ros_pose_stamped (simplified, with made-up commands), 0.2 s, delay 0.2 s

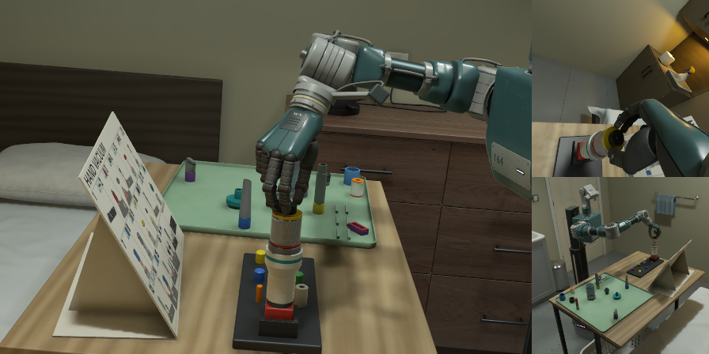R 571 165 236, 0 -1 -100, 73 69 0, 32, tips 15 24 124, 24 71 125, 7 71 125, -10 39 64, -21 39 58. Base. Camera 880 1192 615, -24 -92 -31, -97 23 7
pose: {position: {x: 0.5713, y: 0.1652, z: 0.2361}, orientation: {x: 0.396, y: 0.918, z: -0.002, w: 0.003}}
gripper: {position: 0.0321}
thumb: {thumb_x: 0.0150, thumb_y: 0.0235, thumb_z: 0.1237}
index: {index_x: 0.0238, index_y: 0.0706, index_z: 0.1251}
middle: {middle_x: 0.0065, middle_y: 0.0706, middle_z: 0.1254}
ring: {ring_x: -0.0099, ring_y: 0.0394, ring_z: 0.0639}
little: {little_x: -0.0215, little_y: 0.0388, little_z: 0.0584}
base: {forward: 0.0000, left: 0.0000, turn_left: 0.000}

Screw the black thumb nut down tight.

pose: {position: {x: 0.5725, y: 0.1656, z: 0.2353}, orientation: {x: 0.012, y: 1.000, z: 0.001, w: 0.000}}
thumb: {thumb_x: 0.0150, thumb_y: 0.0227, thumb_z: 0.1242}
index: {index_x: 0.0238, index_y: 0.0708, index_z: 0.1250}
middle: {middle_x: 0.0059, middle_y: 0.0707, middle_z: 0.1253}
ring: {ring_x: -0.0099, ring_y: 0.0403, ring_z: 0.0659}
little: {little_x: -0.0214, little_y: 0.0388, little_z: 0.0596}
